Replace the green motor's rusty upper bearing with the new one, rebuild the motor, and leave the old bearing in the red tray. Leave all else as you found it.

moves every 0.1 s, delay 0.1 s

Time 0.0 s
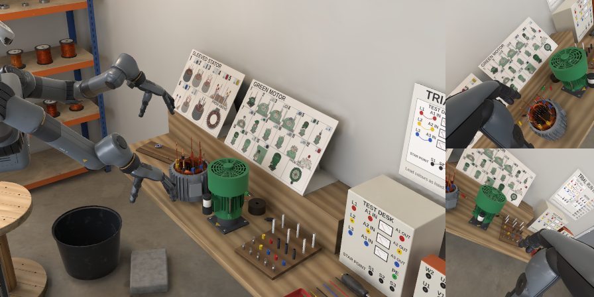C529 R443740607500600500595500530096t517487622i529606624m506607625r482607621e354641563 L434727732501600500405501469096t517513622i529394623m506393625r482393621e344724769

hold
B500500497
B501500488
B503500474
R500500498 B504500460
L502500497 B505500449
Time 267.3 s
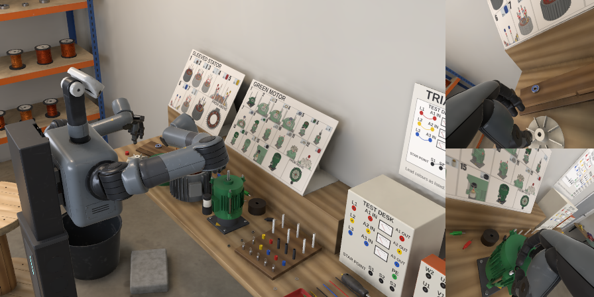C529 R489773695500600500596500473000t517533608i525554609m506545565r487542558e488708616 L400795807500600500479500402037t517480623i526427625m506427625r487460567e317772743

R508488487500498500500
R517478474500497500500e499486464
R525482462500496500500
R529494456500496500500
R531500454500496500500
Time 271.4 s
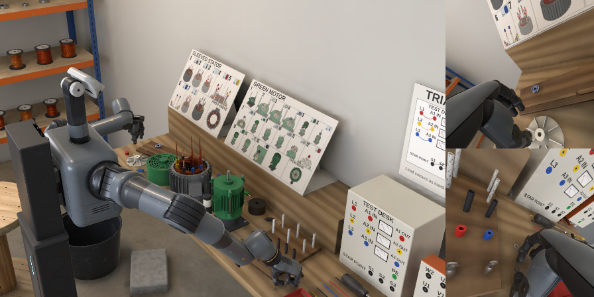C529 R552825601500600500600500506011t518526607i525563608m506544569r487541562e472721556 L400795807500600500479500402037t517480623i526427625m506427625r487460567e317772743

R500498500t500503500i500500501r500499504
R500495500t500502500i500497500
R500489500t500504499i499495499m500500498r500500498
R500482500i500496499m500500497
R500477501t500499500i500500501m500500501r500500501
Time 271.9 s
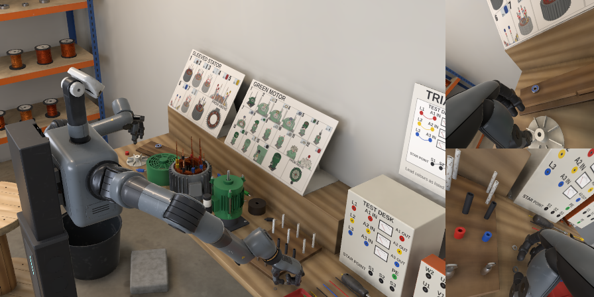C529 R552823601500600500600500506010t518528608i525563609m506544574r487540566e471720555 L400795807500600500479500402037t517480623i526427625m506427625r487460567e317772743

R500474500t500501500i500499500m500500502r500500502
R500472500t500500501i500501501m500500503r500500503
R500473500t500501500i500499500m500500501r500500501
R500479500t500501500i500501500
hold
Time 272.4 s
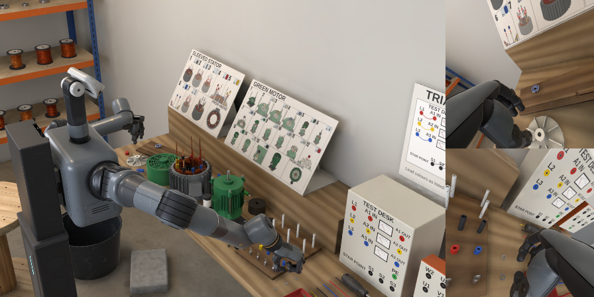C529 R552808601500600500600500506007t518529608i525562609m506544575r487540567e465714551 L400795807500600500479500402037t517480623i526427625m506427625r487460567e317772743

R500498500
hold
hold
Rt500499501i500502502m500500501
Rt499493508i501510511m500501510
Rt499482515i502526517m500513533
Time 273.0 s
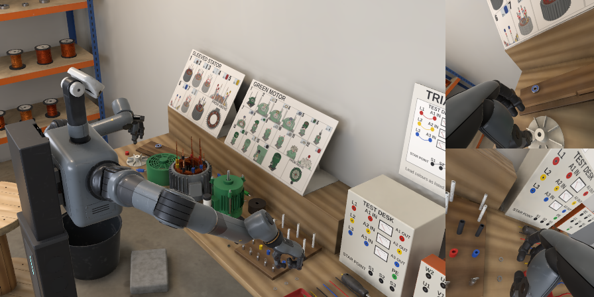C529 R552806601500600500600500506008t518529608i525563609m506544575r487540567e465713551 L400795807500600500479500402037t517480623i526427625m506427625r487460567e317772743

Rt499467514i503536512m500542546
Rt500466506i503530503m500555538
Rt501476500i501515498m500545517
Rt501488498
Ri500501500m500513499
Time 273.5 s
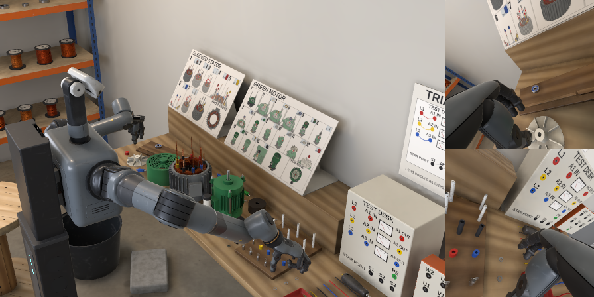C529 R552806601500600500600500506093t517490622i529603624m506597625r487540567e465713551 L400795807500600500479500402037t517480623i526427625m506427625r487460567e317772743

hold
hold
Ri500502500
hold
hold
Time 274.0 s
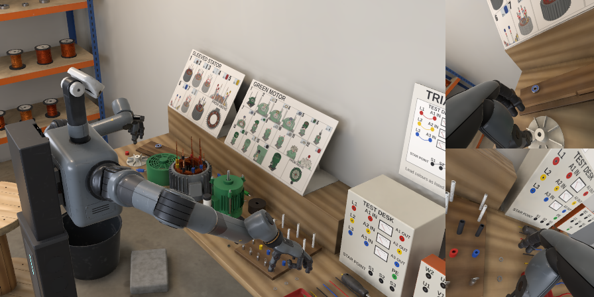C529 R552806601500600500600500506096t517488622i529605624m506607624r487540567e465713551 L400795807500600500479500402037t517480623i526427625m506427625r487460567e317772743

hold
hold
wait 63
R492488516500497500500t500509502i500498501m500497500
R483476532500494500500t500515502i499493501m500492500
R479471540500493500500t500517501i499489500m500487500
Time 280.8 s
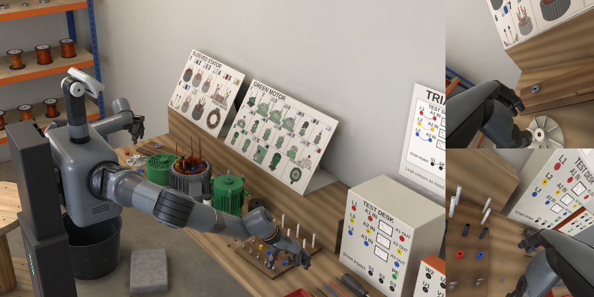C529 R548802608500600500600500510091t517495623i529601625m506604624r487540567e464712551 L400795807500600500479500402037t517480623i526427625m506427625r487460567e317772743

R479472539500493500500t500513500i499489500m500487500
R479473538500493501500t500512500i499490499m500488500
R480472538500493501500t499509500i499489500m500488500
R480472538500493500500i499494500m500492500
R479472538500493500500t500508500i500500501m500499500r500500499
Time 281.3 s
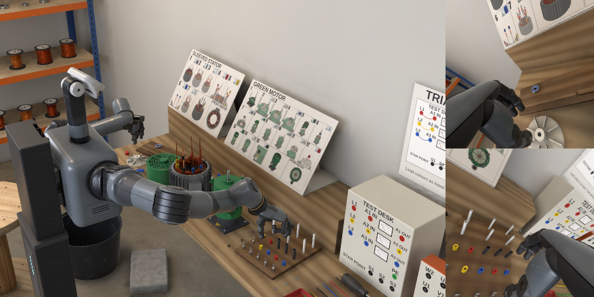C529 R537786629500600500597500522055t517513623i527584625m506584624r487540567e464710552 L400795807500600500479500402037t517480623i526427625m506427625r487460567e317772743

R479473538500493500500t500501500i500498500m500498500r500500501
R479473539500493501500t500499500i500499500m500499500r500500501e509493510
R479474539500493501500t500501500i500497500m500497500r500500499
R479476540500493500500t500499500i500499500r500500499
R478481542500492500500t500501500m500499500
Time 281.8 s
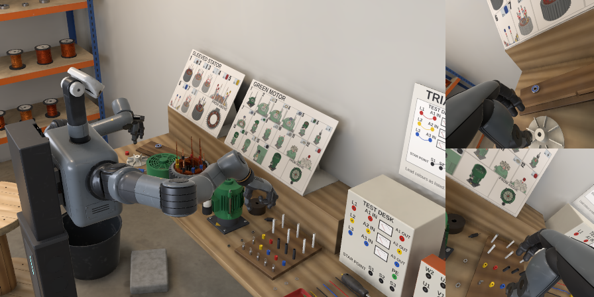C529 R526772650500600500594500535051t517515624i527583625m506582624r487540566e469707558 L400795807500600500479500402037t517480623i526427625m506427625r487460567e317772743

R478485543500493500500t500504500i500498500m500498500r500500499
R477491543500493500500t500499500i500497500m500497500r500500501
R476495545500493500500t500503500i500498500m500498500r500500501e519495529
R476498545500493500500t500497500i500498500
R475499545500493500500
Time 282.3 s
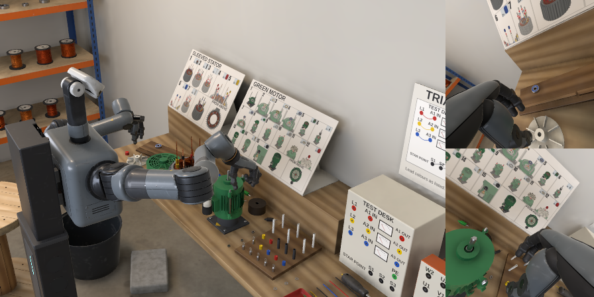C529 R513768674500600499588500547047t517517624i527580625m506580624r487540567e480706572 L400795807500600500479500402037t517480623i526427625m506427625r487460567e317772743

R476500545501493500500
R477500542501493500500
R486500526
R495500508e501496508
Re499496501
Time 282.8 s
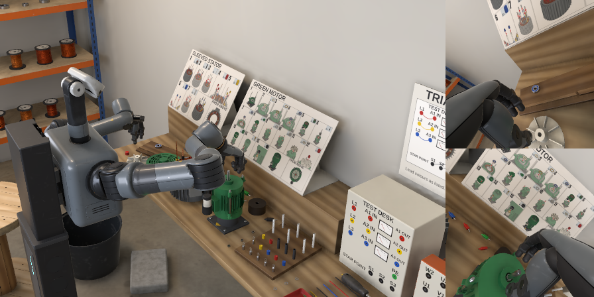C529 R504768691500600500584500555049t517514624i527580625m506580624r487540567e485706586 L400795807500600500479500402037t517480623i526427625m506427625r487460567e317772743

hold
R500502499
R500508499
R500513498
R500514498
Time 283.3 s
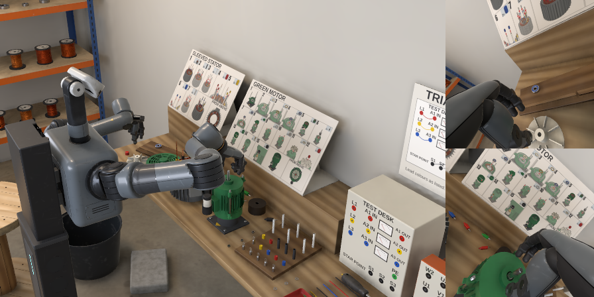C529 R504771690500600500584500555049t517514624i527580625m506580624r487540567e486707586 L400795807500600500479500402037t517480623i526427625m506427625r487460567e317772743

R500513499
R500511500
R500509500
R499505500
R499503499
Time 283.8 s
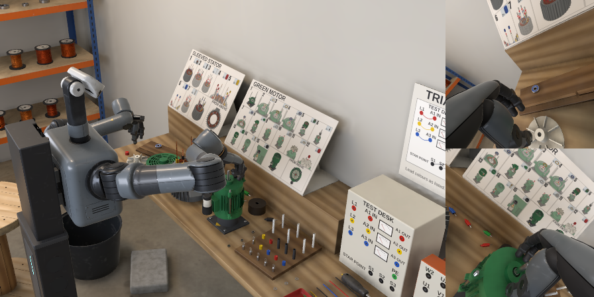C529 R504775690501600501584499555049t517514624i526579625m506580624r487540567e486709586 L400795807500600500479500402037t517480623i526427625m506427625r487460567e317772743

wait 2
Rt500505500i500495500m500495500
hold
Rm500495500
Rt500499500i499494500m500495500
Ri499494500m500495500
